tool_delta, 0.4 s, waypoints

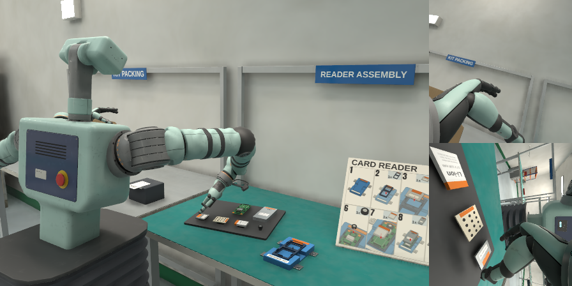R -36 511 1285, -50 84 21, -43 -3 -90, 43, tips 12 1 105, 12 77 105, 5 36 62. L -431 192 1521, 97 23 11, 0 43 -90, 81, tips 13 10 103, 18 -89 104, 3 -89 105. Base. Camera 566, 0 20 98, 100 1 0

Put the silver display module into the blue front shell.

R504501504500500500499t500500500i500500500m500500500 L500500501500500500500 B500500500
